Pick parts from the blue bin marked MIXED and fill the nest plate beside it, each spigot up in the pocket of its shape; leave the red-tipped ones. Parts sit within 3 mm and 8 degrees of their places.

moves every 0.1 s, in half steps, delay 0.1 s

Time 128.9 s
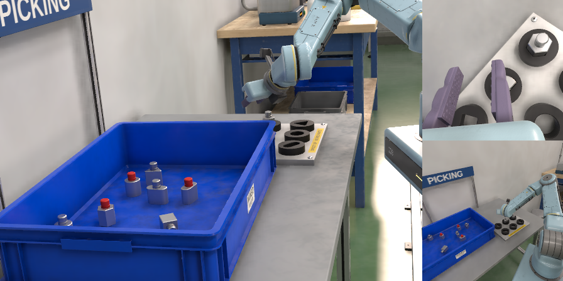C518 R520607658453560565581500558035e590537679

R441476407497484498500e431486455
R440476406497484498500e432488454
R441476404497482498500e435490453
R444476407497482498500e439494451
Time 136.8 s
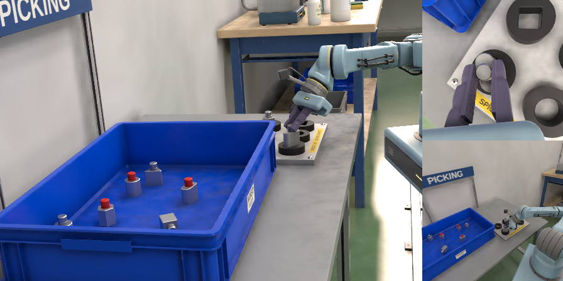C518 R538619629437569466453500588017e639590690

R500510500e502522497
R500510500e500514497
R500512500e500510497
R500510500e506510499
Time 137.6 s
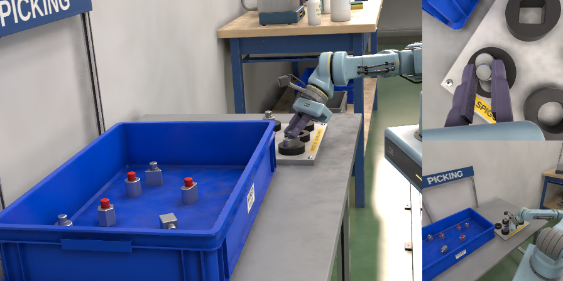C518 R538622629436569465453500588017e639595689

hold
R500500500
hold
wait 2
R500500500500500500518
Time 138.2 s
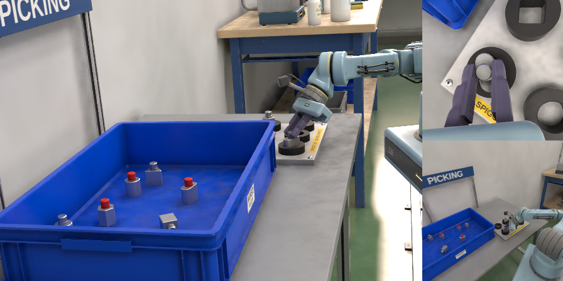C518 R538622629437569466453500588017e639595689

hold
hold
hold
hold
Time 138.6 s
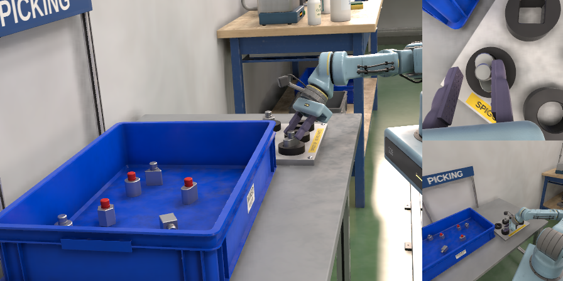C518 R538622629437569466453500588035e639595689

hold
R502482504
R501462508
R499442507502496497500e490432510
R492430497505490494500e474406513
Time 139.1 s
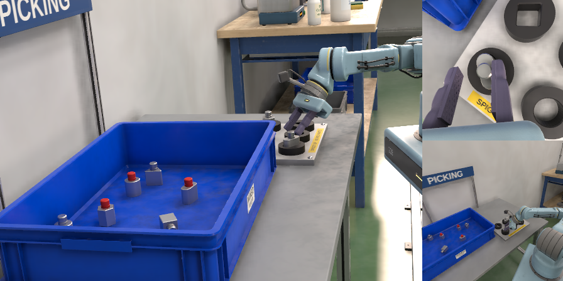C518 R538618630437569466453500588035e639590690

R478428470507486488500
R464438443510482485500e393384502
R453456424512478482500e369398491
R452470419514478483500e362408474
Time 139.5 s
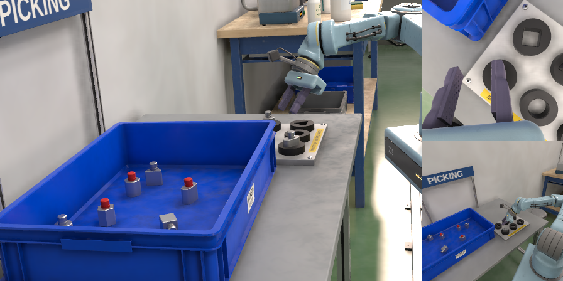C518 R534604624446576464444500583035e626567692

R452480413517478482500e361416463
R455488415517476482500e366426450
R454492420518476481500e371438441
R454496423519476482500e377450433
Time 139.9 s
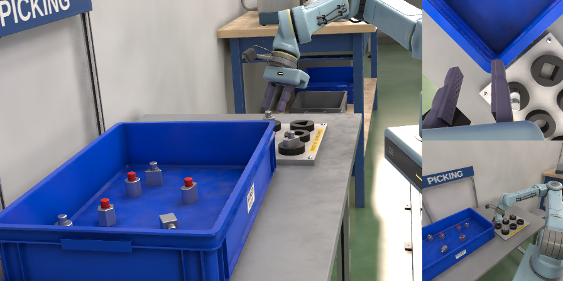C518 R524599606464586465431500572035e596548685

R454498423521474483500e383456425
R456500427521474483500e392460417
R454504430521476486500e399470412
R454508433523476487500e406480410
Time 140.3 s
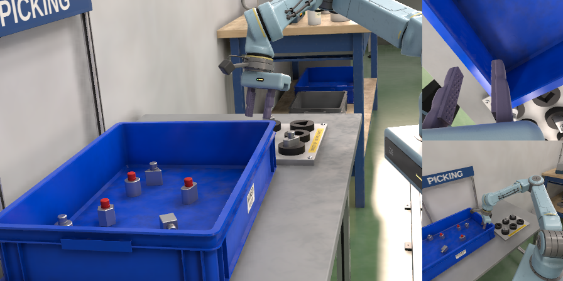C518 R514599590482595474418500557035e570538668

R457510432523474487500e411486403
R458510431524474489500e417490398
R460510432526476490500e425492392
R461510430525476492500e432498390
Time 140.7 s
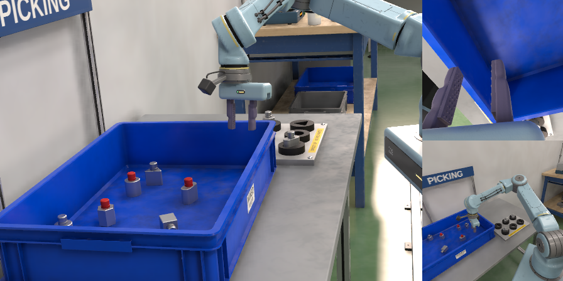C518 R504601575495599489409500541035e551535648

R462508429525476492500e442498387
R462508429526476493500e448502382
R462508426527474496500e455506380
R462510426527474496500e461514379
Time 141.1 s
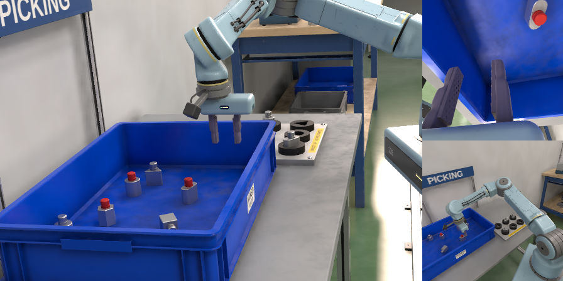C518 R495603560502600507403501523035e537535623

R460510425527476498500e467520374
R460512422526476500500e476526373
R460514422526476500500e483534371
R456520421527476501500e489544366
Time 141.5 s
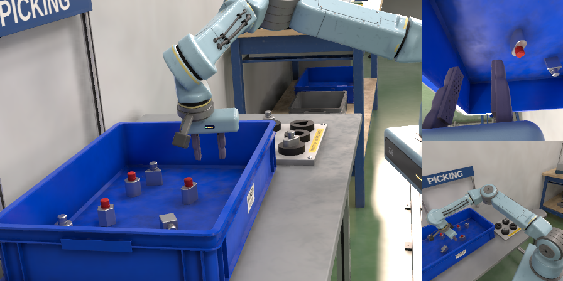C518 R486605544502596527400500504035e530539597

R456526421526478503500e498554368
R456532424525478504500e505566368
R458540434522480505500e512576382
R461550443517482504500
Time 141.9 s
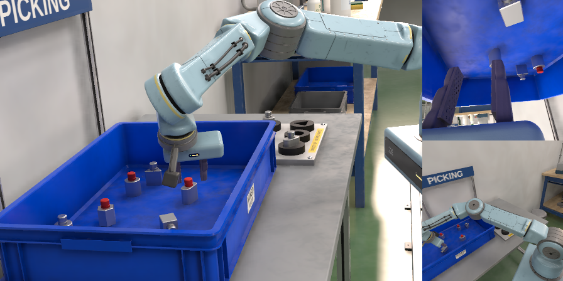C518 R477610527495589545401501487035e529550568

R468556459515484504500
R477560477513488506500
R485552496509490505500
R491542505506494505500
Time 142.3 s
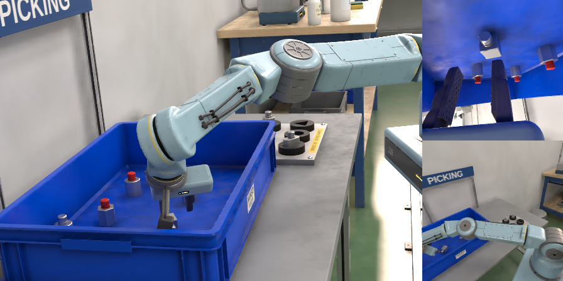C518 R470621517488583554403501476035e533567548

R494526508503496502500
R498512503
R499502502500500500500
hold
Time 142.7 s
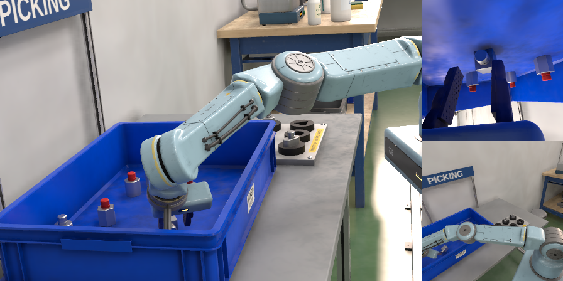C518 R469627518484581556404500472035e533571547

hold
R500514516
R500526528
R499528530
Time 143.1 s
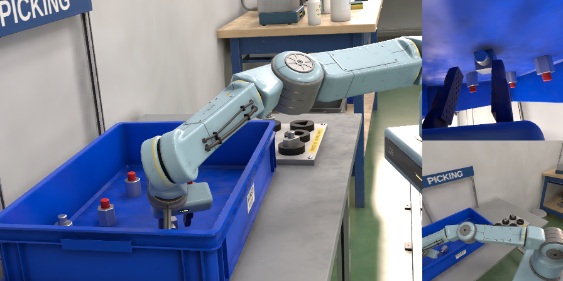C518 R469628519484581556404500473035e532571549

R500524523
R500518516
R500512510
hold
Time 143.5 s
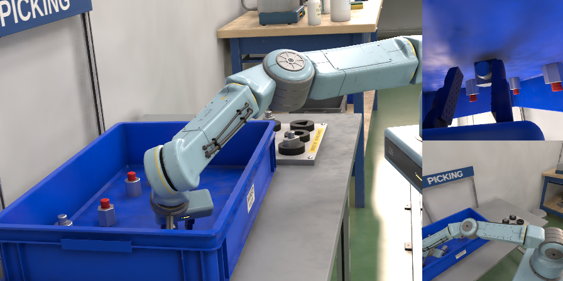C518 R469633525484581556404500473035e530571555

hold
hold
R500500500500500500465
hold
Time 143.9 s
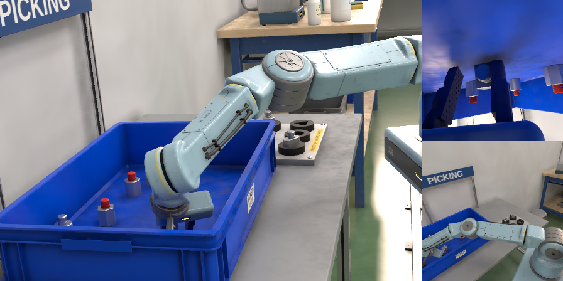C518 R469634525484581556404500473035e530571555

hold
hold
hold
hold
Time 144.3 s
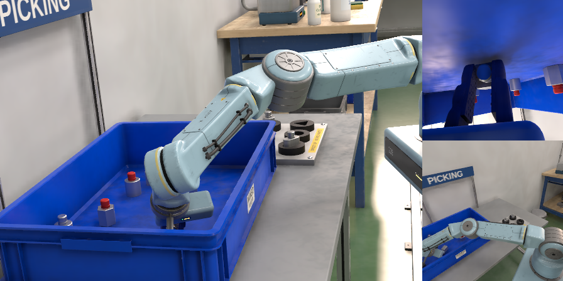C518 R469634525484581556404500473017e530571555

hold
hold
R502482504497504500500
R504462508493508499500
R511440524487514497500
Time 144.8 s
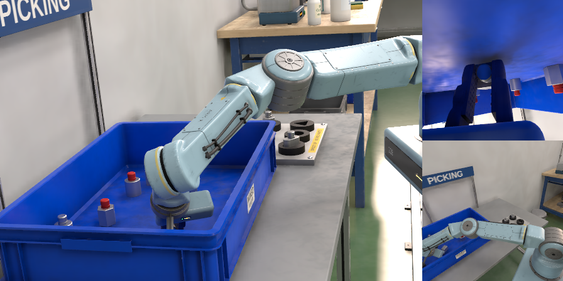C518 R469633525485582556404500474017e529570556

R522432540484518495500
R529436559479520494500e486426604
R535448569477522497500e489434619
R535462574477526497500
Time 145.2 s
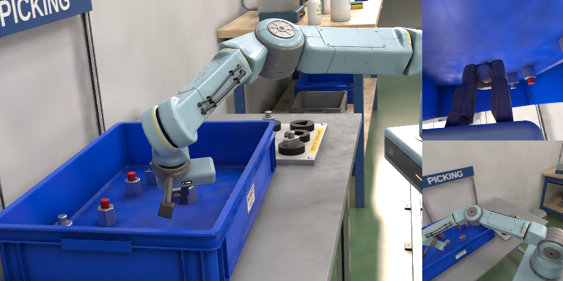C518 R474620533493588547401500485017e527556571

R537470573475526496500
R534474573474526497500
R532476572474526500500e518468619
R532480569473526502500
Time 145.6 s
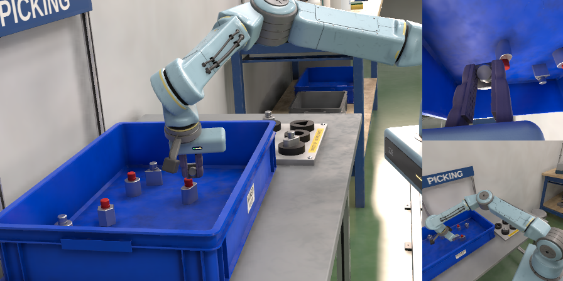C518 R481613549501595530400500504017e528544597

R530480568475526503500
R530480565473526504500
R527480562475526506500
R526478564475526506500e546492603
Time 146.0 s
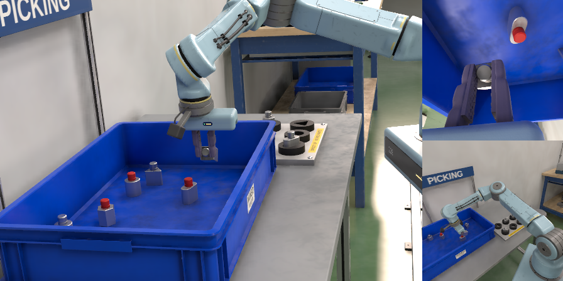C518 R488609563503599511403500524017e535539621

R525476561475526508500
R524474560475526508500
R525470558477526510500
R524470557477526513500e565496585
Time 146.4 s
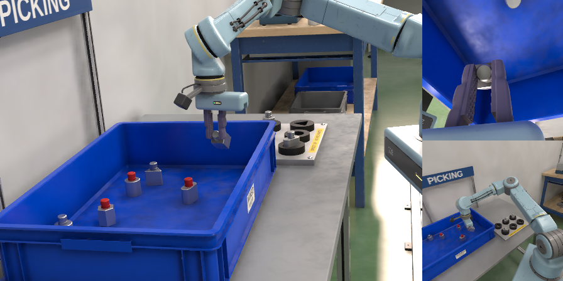C518 R494603576497600493409500542017e546536642

R521468557477524513500e569502583
R521466557479524514500e573500576
R522464559480526515500
R522466559480526515500
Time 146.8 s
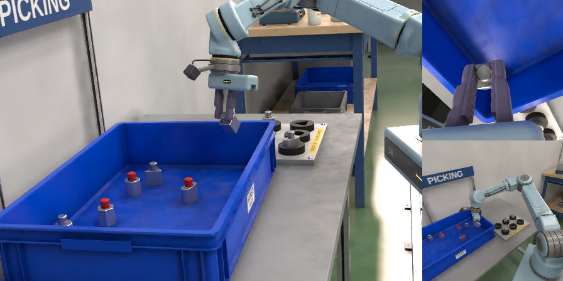C518 R499597589484596478419500559017e561535660

R521466560480524515500
R521468563481524518500e586510559
R524472566482526519500e589514555
R526480570484526520500e593522554
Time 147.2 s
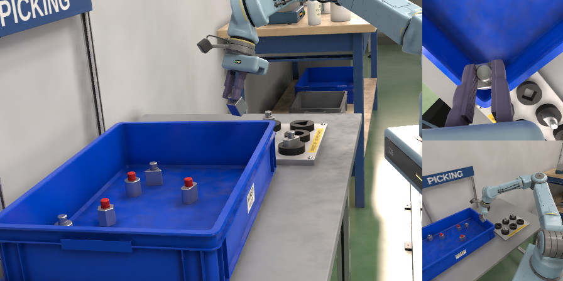C518 R504589602467589469432500573017e580535673

R527490572487526520500e593530551
R527508575487526520500
R527522572487524520500
R528540571488524521500e587574541
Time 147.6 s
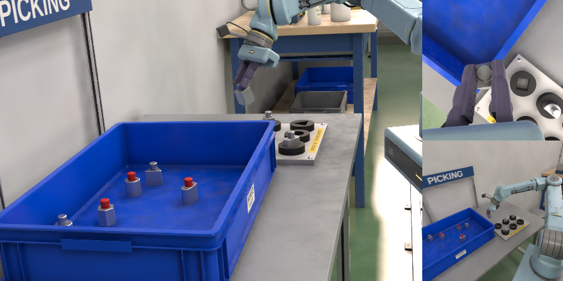C518 R509587617448580469448500585017e600541684

R523554564490524523500e575600537
R520572555491524521500e563620530
R516580544492522519500e555634521
R509576527493518518500
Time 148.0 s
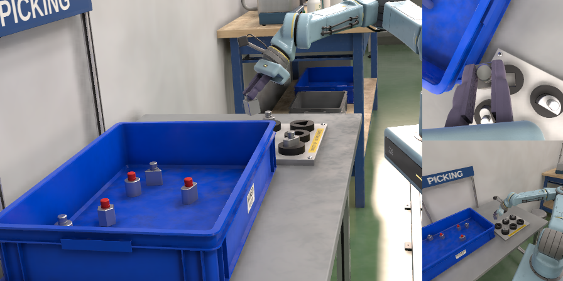C518 R515599631431567474464500593017e616562691

R505568517496514515500
R502550507498510509500
R500536503499506504500e508562493
R502518501499504502500e502534494
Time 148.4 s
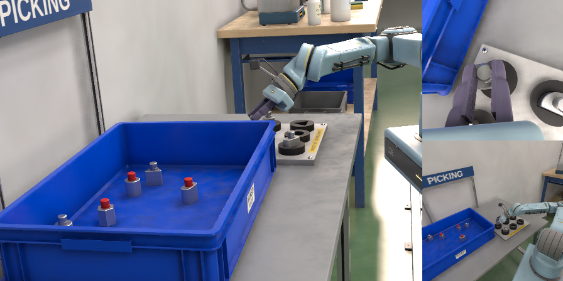C518 R516613635421558479475500597017e623586692

hold
R500498500
hold
hold
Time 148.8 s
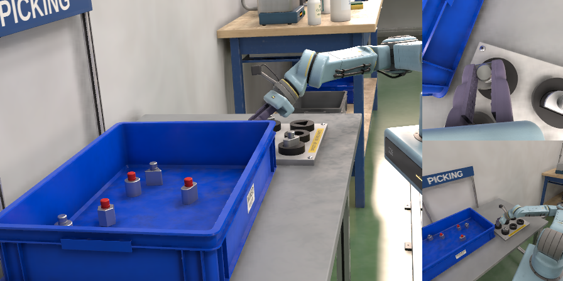C518 R516615635420557481477501597017e624590691

hold
R500502500502500501500
R500508500
R500512503
R500510503
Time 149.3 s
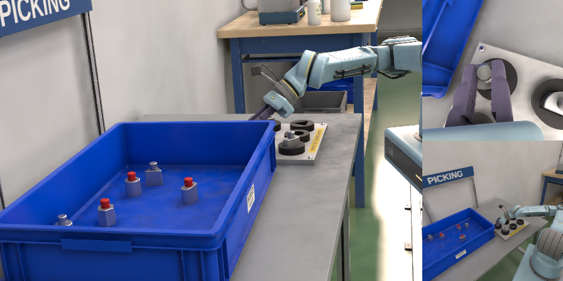C518 R516616635420557481477500597017e623591691

R500510500
R500510500
R500512500
R500510500
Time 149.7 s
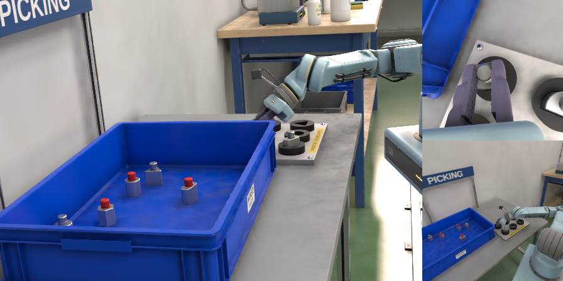C518 R516618635420557481477500597017e624593691

R500510500
R500510500
R500510500
R500510500
